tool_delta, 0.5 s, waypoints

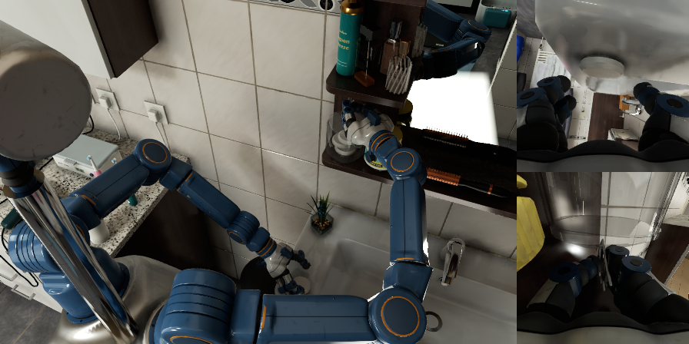R 183 666 826, -37 0 93, -93 0 -37, 0, tips 0 -12 116, 15 10 121, -15 10 121. L 43 1098 631, 68 64 -35, 33 16 93, 76, tips 0 50 116, 15 -48 118, -15 -48 117. Camera 1967, -5 72 69, 100 7 0

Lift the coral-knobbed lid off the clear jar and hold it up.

R500500500500500500501t500511493i500488494m500488494 L509498516500500500501t500500500i500499499m500500500
